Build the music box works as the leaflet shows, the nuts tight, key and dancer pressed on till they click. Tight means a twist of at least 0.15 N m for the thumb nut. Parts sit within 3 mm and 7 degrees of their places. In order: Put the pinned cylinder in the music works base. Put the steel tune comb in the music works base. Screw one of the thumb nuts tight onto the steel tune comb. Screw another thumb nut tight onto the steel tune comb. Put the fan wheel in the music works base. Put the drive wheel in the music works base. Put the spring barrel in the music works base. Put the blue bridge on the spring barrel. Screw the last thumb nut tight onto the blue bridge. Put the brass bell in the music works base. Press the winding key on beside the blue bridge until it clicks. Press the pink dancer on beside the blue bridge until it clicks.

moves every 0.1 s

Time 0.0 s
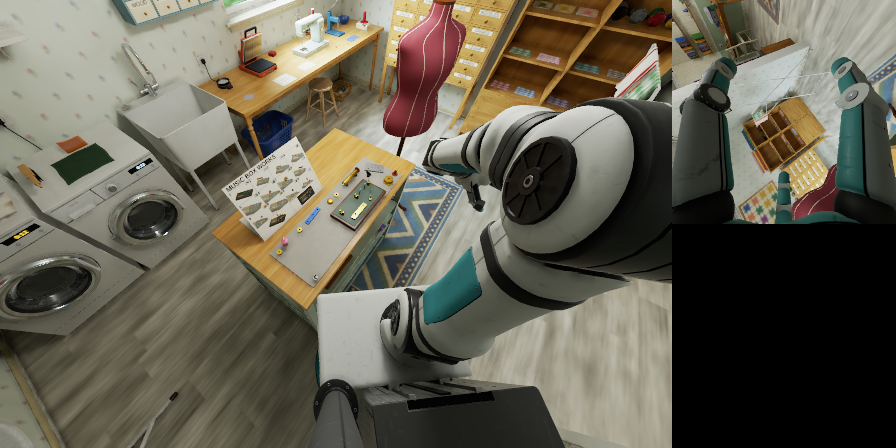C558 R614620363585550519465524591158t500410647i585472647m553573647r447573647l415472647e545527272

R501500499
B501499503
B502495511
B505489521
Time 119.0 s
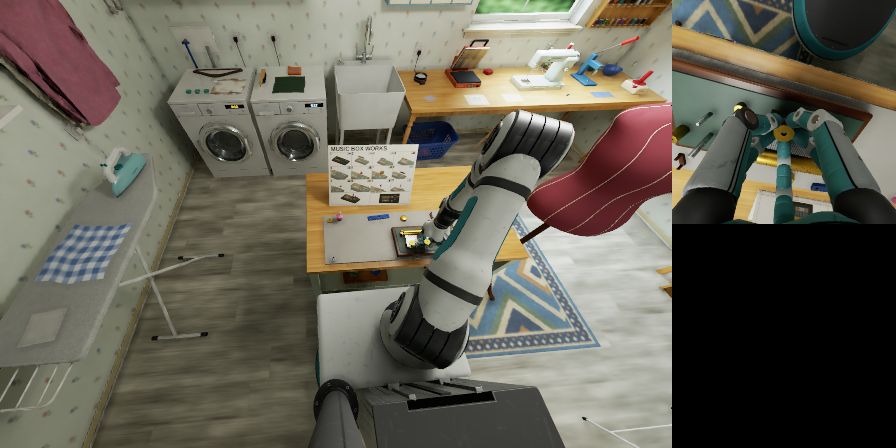C558 R602717364501600500424501565021t500482646i517494647m511515646r489515646l483494647e583563329

R501501502500553500500
R501501502501553500500i493506496
R501501502501553500500
R502501502500552501500
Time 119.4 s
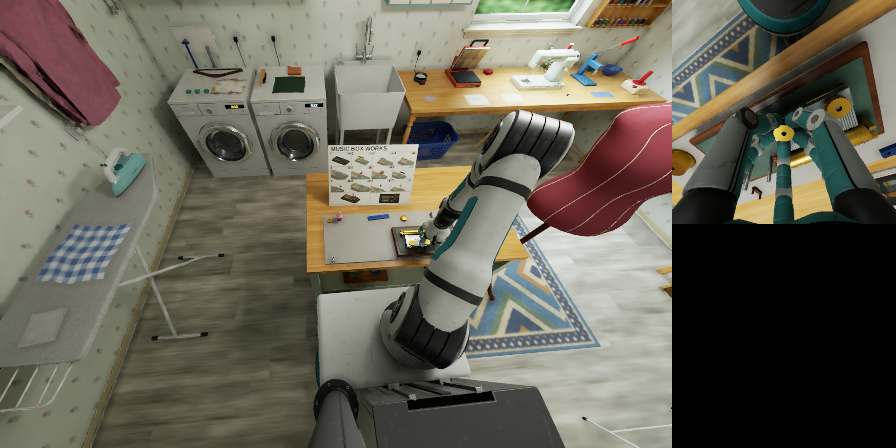C558 R602717364501600500493500600021t500482646i517494647m510515646r489515646l483494647e582563329

R502501502500552501500
R502501502500553500500
R502501502500553500500
R502501502500552500500
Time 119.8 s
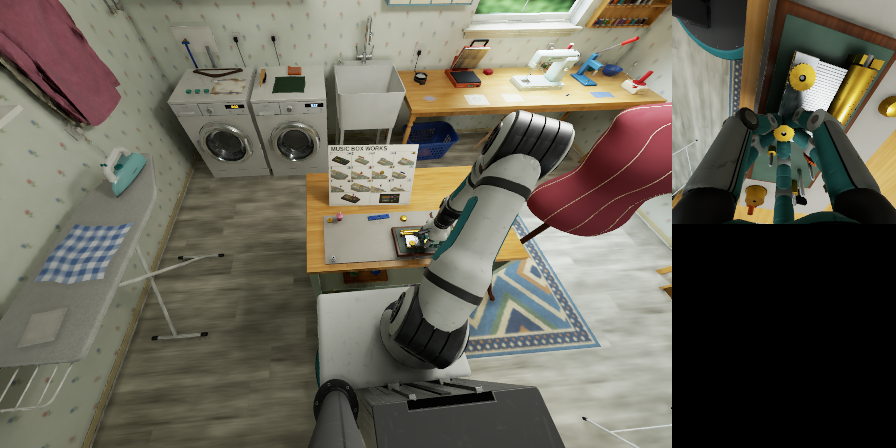C558 R602717364500600500566500575021t500482646i517494647m510515646r489515646l483494647e583563329

R502501501500552500500
R502501501500553500500
R502501501500553500500
R502501501500553500500i494507496r501493497l508500496
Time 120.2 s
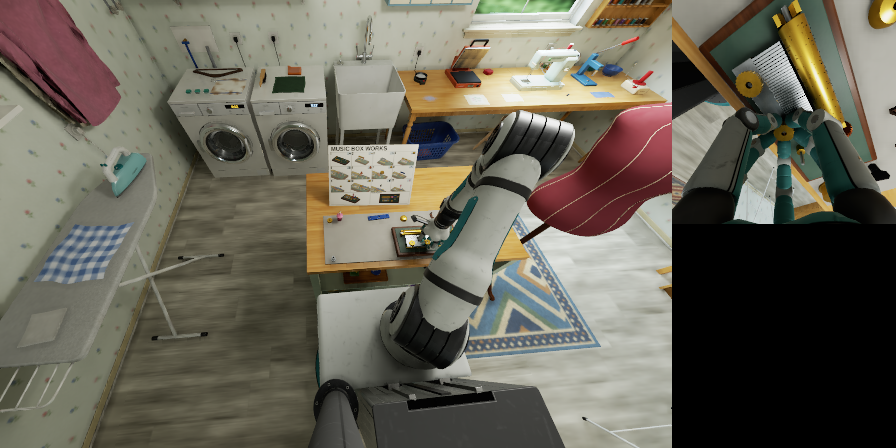C558 R602717364500600500600500506021t500482647i517494647m512513646r489515646l482496647e583563329

R501501501500553500500
R501501501500553500500m493497496l509498496
R501501501500553500500m492498497r502494497l509497496
R501501501500550500500m491499497l510495496
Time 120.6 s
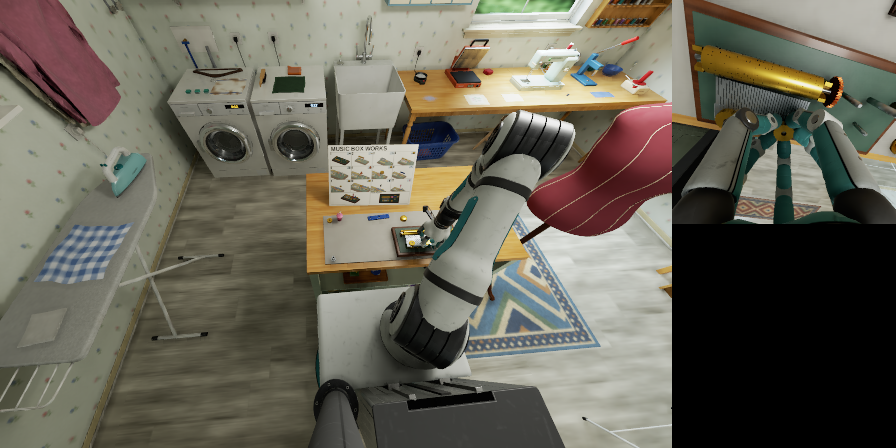C558 R602717364500600500575500434021t500482647i517495647m512514646r489515646l482496647e583563328

R501502501500533500500
hold
hold
R501502500499501500500t500504498i494504497l508504496
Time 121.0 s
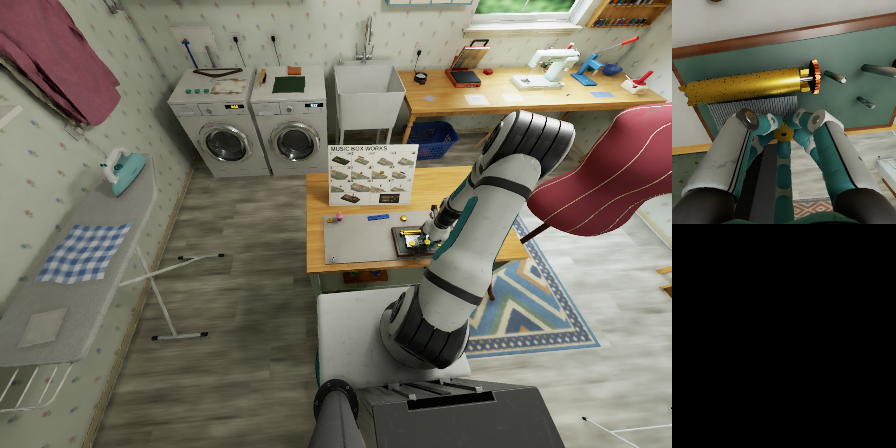C558 R602717364500600500553500415021t500483646i517495646m512514646r489515646l484491647e583563328

hold
hold
Rm492497496r502493497l507505496
R501502501500502500500t500507496i490506494m490492493r505489494l511507493
